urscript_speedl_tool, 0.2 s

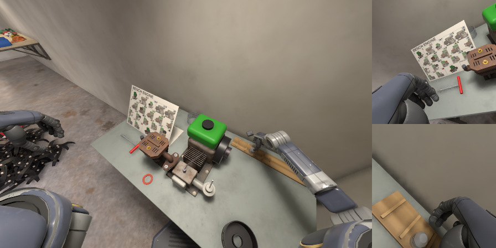R 420 638 415, 0 100 0, 41 0 91, 46, tips 15 17 124, 24 77 125, 6 77 125, -10 40 66, -22 39 59. L -412 309 219, 1 100 0, -25 0 -97, 35, tips 15 -22 124, 21 -72 126, 4 -72 125, -13 -73 121, -28 -74 110. Base. Head 5 47. Camera 722, 0 73 68, 100 0 0

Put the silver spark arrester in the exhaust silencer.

speedl(in_tool([-0.001, 0.000, 0.017, 0.00, 0.01, 0.01]), a=5) # right
rq_move(133) # right
set_thumb([0.000, 0.000, 0.000]) # right
set_index([0.000, 0.000, 0.000]) # right
set_middle([0.000, 0.000, 0.000]) # right
set_ring([0.000, 0.000, 0.000]) # right
set_little([0.000, 0.000, 0.000]) # right
speedl(in_tool([0.000, 0.000, 0.000, 0.00, 0.00, 0.00]), a=5) # left
rq_move(161) # left
set_thumb([0.000, 0.000, 0.000]) # left
set_index([0.000, 0.000, 0.000]) # left
set_middle([0.000, 0.000, 0.000]) # left
set_ring([0.000, 0.000, 0.000]) # left
set_little([0.000, 0.000, 0.000]) # left
set_base([0.000, 0.000, 0.00])
set_head([0.00, 0.00])
